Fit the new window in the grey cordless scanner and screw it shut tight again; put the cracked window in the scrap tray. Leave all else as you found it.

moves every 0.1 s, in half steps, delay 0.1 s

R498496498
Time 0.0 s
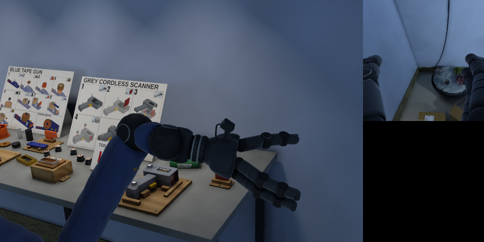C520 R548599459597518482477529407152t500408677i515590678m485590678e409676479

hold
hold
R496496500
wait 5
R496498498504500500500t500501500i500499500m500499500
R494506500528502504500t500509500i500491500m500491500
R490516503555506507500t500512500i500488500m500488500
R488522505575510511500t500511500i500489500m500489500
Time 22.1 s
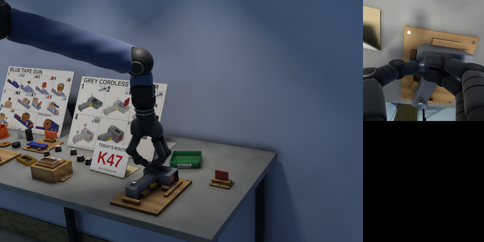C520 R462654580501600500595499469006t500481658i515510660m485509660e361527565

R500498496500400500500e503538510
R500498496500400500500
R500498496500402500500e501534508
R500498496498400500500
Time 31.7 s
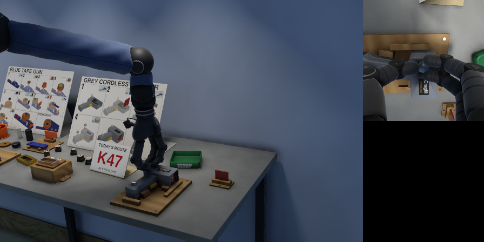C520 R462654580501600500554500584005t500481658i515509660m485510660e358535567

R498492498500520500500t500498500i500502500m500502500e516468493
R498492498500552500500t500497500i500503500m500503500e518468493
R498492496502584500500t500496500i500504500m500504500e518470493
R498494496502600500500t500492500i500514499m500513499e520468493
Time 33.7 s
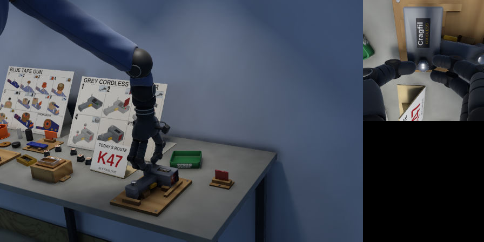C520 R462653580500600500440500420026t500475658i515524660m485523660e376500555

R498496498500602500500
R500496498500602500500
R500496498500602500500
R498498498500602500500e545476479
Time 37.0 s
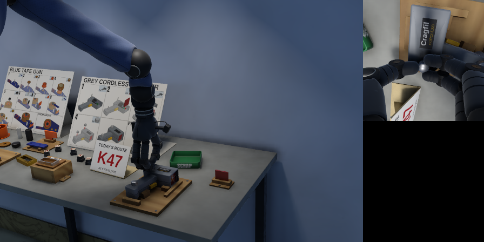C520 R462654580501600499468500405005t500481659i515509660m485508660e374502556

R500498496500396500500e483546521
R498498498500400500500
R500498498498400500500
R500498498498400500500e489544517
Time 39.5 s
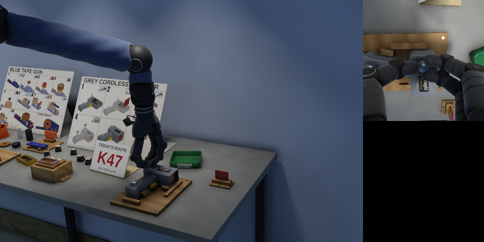C520 R462652580502600500554499584005t500481659i515510660m485508660e359529565

R496468498500508500500
R488456499500524500500
R470462498502558500500
R458478497502586500500e479460483
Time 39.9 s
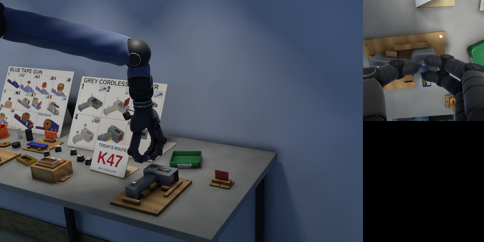C520 R461646580502600500565499576005t500481659i515510660m485508660e357526564

R454490495502596500500i500496498e479462483
R456494495502596500500t500505497m500495497e481468485
R456496497500596500500e483476487
R456498497500596502500e483476487
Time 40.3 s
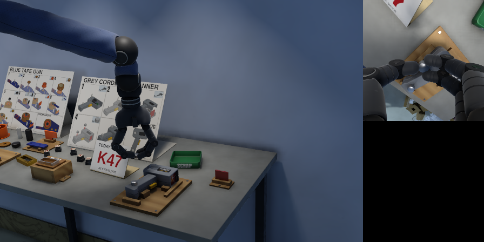C520 R452644579502600501599498516005t500481658i515510660m485508660e351517560

R456496497502596500500e481474485
R456496495502594500500e481472483
R454496495500596500500e483472483
R456496497500594500500e483474483
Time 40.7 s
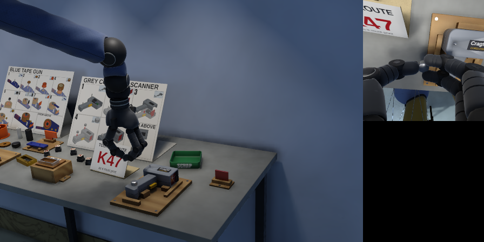C520 R442644579501600500586499449005t500481658i515510660m485508660e346510556

R456496497502594500500e485474483
R456496495502596500500e485474483
R456498495500596500500e487476485
R454502497500596500500e487478485
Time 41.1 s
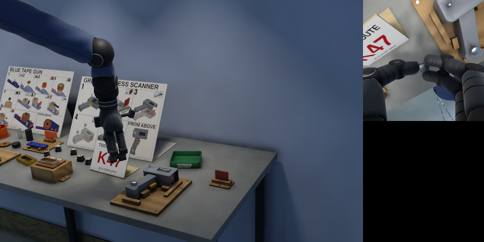C520 R433644578501600500532500405005t500481658i515510660m485508660e341503551

R456514497500594500500e491488491
R458528497502592500500e496498496
R466550496502574500500
R478572495500544500500
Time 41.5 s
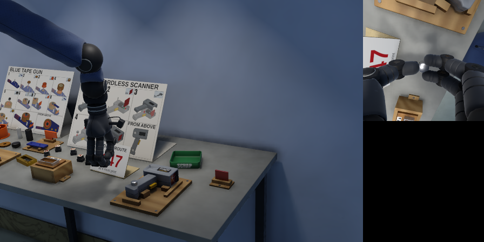C520 R424649578501600500466500406005t500481658i515510660m485508660e338499548

R490580497500520500500
R496576498
R498560498e518546527
R500540496
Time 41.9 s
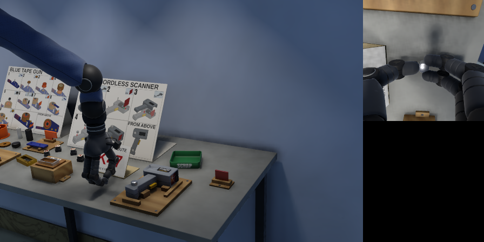C520 R423666578501600499453500412005t500481658i515510660m485508660e339509554

R498518496
R498504496
hold
Rm500496498
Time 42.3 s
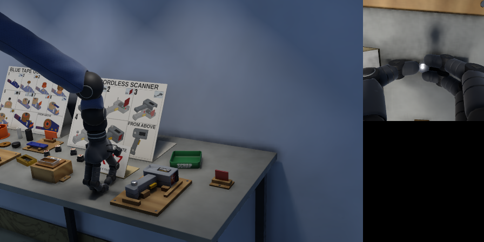C520 R423670578501600500453500412005t500481658i515509660m485508660e340513556

Rt500504498i500497499
Rt500502499i500499499m500498499
R498498498500502500500t500499500i500500501m500500501
Rt500499500i500502500m500502500
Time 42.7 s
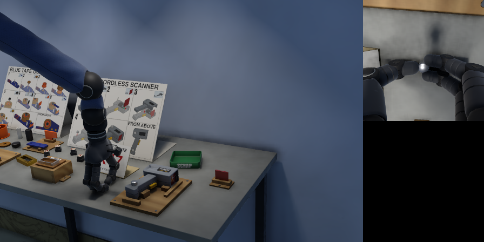C520 R423670578501600500453500412006t500481658i515510660m485508660e340513556

Rt500497500i500503500m500503500
R498484498t500497500i500505500m500505500
R498460498t500491501i500513500m500514500
R502432496502506500500t500490500i500515500m500517500
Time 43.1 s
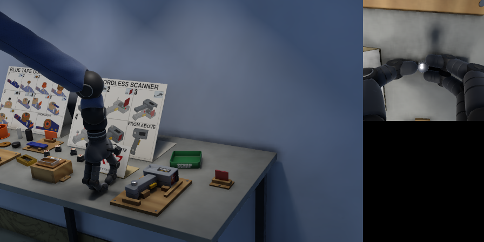C520 R423668578501600500452500412013t500477658i515513660m485512660e340512556

R505408492502516500500t500495500i500511500m500512500e502436470
R515404483500542500500t500501500e516426467
R527418476500572500500t500503500i500501500e532430470
R534442472500590500500e543444477
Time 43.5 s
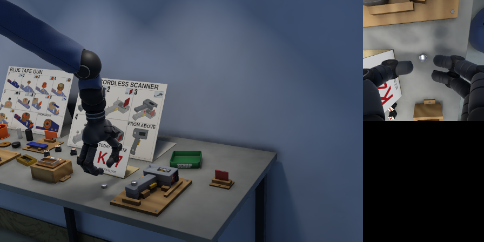C520 R425651575501600501435501424032t500472659i515526660m485526660e340499549

R536460470500598500500e547454483
R536474468500600500500e549464489
R534482468500600500500e552470493
R536490468500598500500e554476495
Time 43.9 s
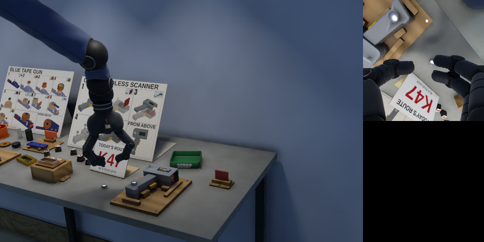C520 R433644569501600500401501487030t500473659i515526660m485526660e349487544

R536494468500598500500e556480496
R536496468500598500500e556482496
R534496468502598498500e556480492
R534498468502600498500
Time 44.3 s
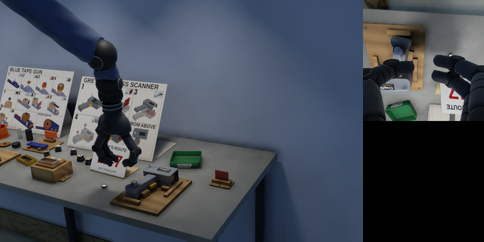C520 R441643563501600500417501556030t500473659i515526660m485526660e360482542

R534498468500600500500
R536504470500598500500
R536516468500596500500e568496500
R526534474500574500500e563512510
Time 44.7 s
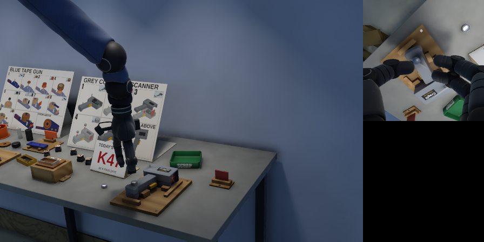C520 R449644557501600500476501597030t500473659i515526660m485526660e371477540

R511548487502536498500e544532525
R502548496500510498500e524540531
R496536498
R498518496
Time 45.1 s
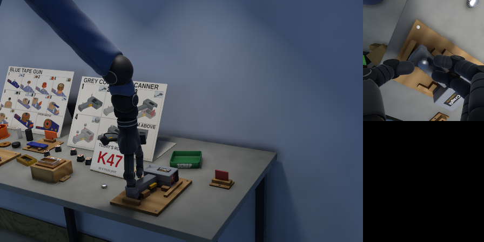C520 R452654555501600499501501600030t500473659i515526660m485526660e380481543

R500502496502500500500
hold
R498496498
hold
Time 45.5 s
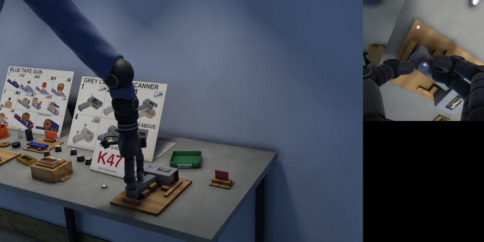C520 R452656554501600500501500600030t500473659i515526660m485526660e382483544

hold
Rt500505500i500495500m500495500
hold
R500496498500498500500i500495500
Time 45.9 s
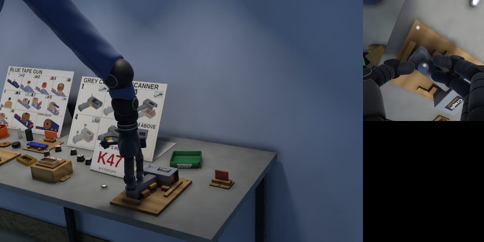C520 R452656554501600500501500600026t500475659i515524660m485524660e381483544

Rt500503500i500495500m500495500
R498498498i500495500m500495500
Rt500503500i500495500
R498498498502498500500t500503500i500495500m500495500
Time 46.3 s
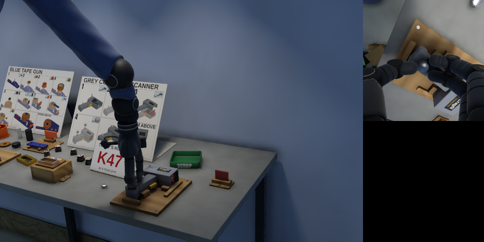C520 R452656555501600500500500600017t500479659i515518660m485518660e381483544

Rt500499500i500495500m500495500
R498496498500498500500i500495500
Ri500495500m500495500
R498496498500498500500i500495500m500495500
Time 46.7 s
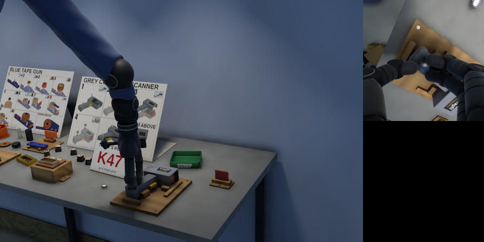C520 R452656555501600500499500600012t500479659i515512660m485513660e381483544

R500496496500496500500i500495500m500501500
R500496496500488500500t500504499i500499499m500500499
R498498498500472500500t500506498i500499498m500498498
R498498498500444500500t500507497i500498497
